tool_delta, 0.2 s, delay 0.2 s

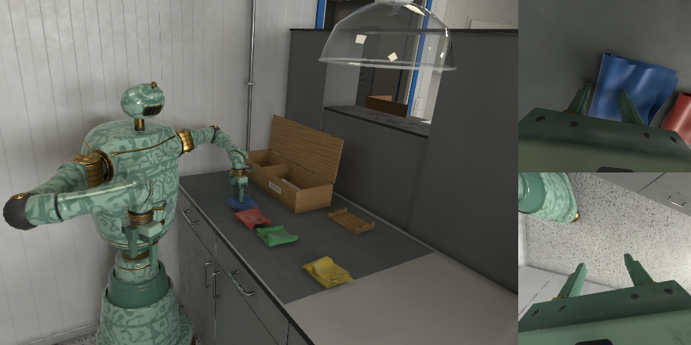R -302 604 896, 0 100 1, 87 1 -50, 68. L -66 727 1617, 3 100 -3, 49 -4 -87, 48. Base. Camera 1644, 2 34 94, 100 -5 0

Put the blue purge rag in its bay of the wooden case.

R500500500 L501499504 B500500500
